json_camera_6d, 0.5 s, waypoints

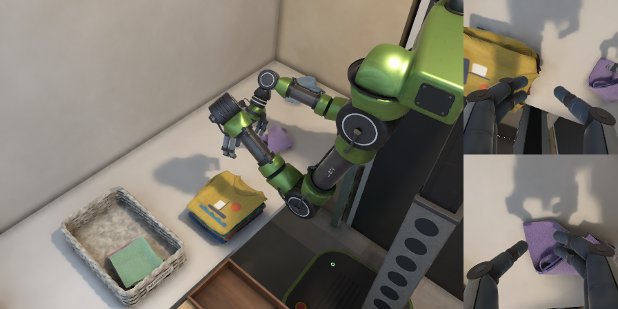R 89 -77 1703, 1 69 73, 67 -54 51, 36, tips 0 -27 146, 12 26 147, -12 26 147. L 9 -21 1467, -1 70 71, 40 -65 64, 37, tips 0 27 146, 12 -26 147, -12 -27 147. Base. Camera 2050, 1 -70 -72
{"right": {"position": [0.089, -0.077, 1.703], "rotation": [-0.742, -0.485, 0.463, 0.670, -0.543, 0.506], "gripper": 0.036, "thumb": [0.000, -0.027, 0.146], "index": [0.012, 0.026, 0.147], "middle": [-0.012, 0.026, 0.147]}, "left": {"position": [0.009, -0.021, 1.467], "rotation": [-0.916, -0.289, 0.277, 0.400, -0.654, 0.642], "gripper": 0.037, "thumb": [0.000, 0.027, 0.146], "index": [0.012, -0.026, 0.147], "middle": [-0.012, -0.027, 0.147]}, "base": [0.000, 0.000, 0.000]}

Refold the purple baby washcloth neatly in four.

{"right": {"position": [0.089, -0.045, 1.735], "rotation": [-0.742, -0.483, 0.464, 0.670, -0.549, 0.500], "gripper": 0.036, "thumb": [0.000, -0.027, 0.146], "index": [0.012, 0.026, 0.147], "middle": [-0.012, 0.026, 0.147]}, "left": {"position": [0.008, -0.021, 1.467], "rotation": [-0.916, -0.289, 0.277, 0.400, -0.653, 0.643], "gripper": 0.037, "thumb": [0.000, 0.028, 0.146], "index": [0.012, -0.026, 0.147], "middle": [-0.012, -0.027, 0.147]}, "base": [0.000, 0.000, 0.000]}
